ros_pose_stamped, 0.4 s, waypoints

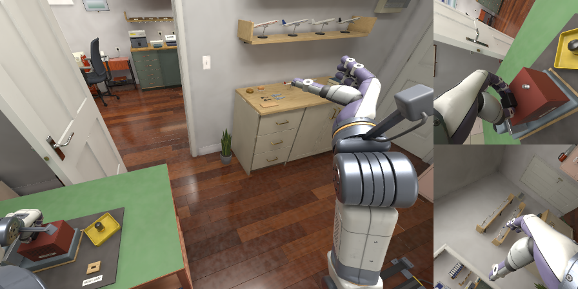R 540 -69 665, 73 66 17, 63 -75 20, 96, tips 15 -12 123, 21 106 124, 4 106 125, -13 107 122, -28 104 102. L 209 713 158, -23 35 -91, -84 -55 0, 27, tips 15 -24 124, 24 -67 126, 6 -67 125, -10 -43 56, -22 -42 51. Base. Camera 131 25 779, 74 23 -63, 30 -96 0
right_pose: {position: {x: 0.5397, y: -0.0688, z: 0.6648}, orientation: {x: -0.572, y: -0.292, z: -0.739, w: 0.203}}
right_gripper: {position: 0.0960}
right_thumb: {thumb_x: 0.0149, thumb_y: -0.0120, thumb_z: 0.1231}
right_index: {index_x: 0.0211, index_y: 0.1057, index_z: 0.1242}
right_middle: {middle_x: 0.0039, middle_y: 0.1063, middle_z: 0.1253}
right_ring: {ring_x: -0.0126, ring_y: 0.1067, ring_z: 0.1216}
right_little: {little_x: -0.0281, little_y: 0.1044, little_z: 0.1022}
left_pose: {position: {x: 0.2095, y: 0.7126, z: 0.1575}, orientation: {x: -0.859, y: 0.466, z: 0.187, w: 0.101}}
left_gripper: {position: 0.0273}
left_thumb: {thumb_x: 0.0150, thumb_y: -0.0244, thumb_z: 0.1243}
left_index: {index_x: 0.0235, index_y: -0.0666, index_z: 0.1255}
left_middle: {middle_x: 0.0061, middle_y: -0.0667, middle_z: 0.1251}
left_ring: {ring_x: -0.0100, ring_y: -0.0430, ring_z: 0.0557}
left_little: {little_x: -0.0218, little_y: -0.0417, little_z: 0.0506}
base: {forward: 0.0000, left: 0.0000, turn_left: 0.000}

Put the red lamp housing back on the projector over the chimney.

right_pose: {position: {x: 0.5402, y: -0.0683, z: 0.6648}, orientation: {x: -0.573, y: -0.292, z: -0.739, w: 0.202}}
left_pose: {position: {x: 0.2085, y: 0.7127, z: 0.1658}, orientation: {x: -0.859, y: 0.467, z: 0.187, w: 0.098}}
left_gripper: {position: 0.0450}
left_thumb: {thumb_x: 0.0149, thumb_y: -0.0156, thumb_z: 0.1236}
left_index: {index_x: 0.0234, index_y: -0.0769, index_z: 0.1253}
left_middle: {middle_x: 0.0060, middle_y: -0.0768, middle_z: 0.1248}
left_ring: {ring_x: -0.0100, ring_y: -0.0410, ring_z: 0.0582}
left_little: {little_x: -0.0213, little_y: -0.0402, little_z: 0.0536}
base: {forward: -0.0001, left: 0.0001, turn_left: 0.000}
